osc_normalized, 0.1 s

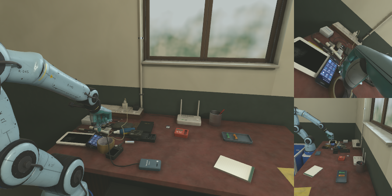R 583 20 90, 0 0 -100, 100 6 0, 0, tips 26 53 97, 21 57 148, 7 52 89, -12 48 79, -27 46 72. Camera -200 -428 565, 92 22 -33, 23 -97 0

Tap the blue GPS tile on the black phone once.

[0.027, 0.011, -0.063, 0.000, 0.000, 0.000, 1.00, 0.000, 0.000, 0.000, 0.000, 0.000, 0.000, 0.000, 0.000, 0.000, 0.000, 0.000, 0.000, 0.000, 0.000, 0.000]
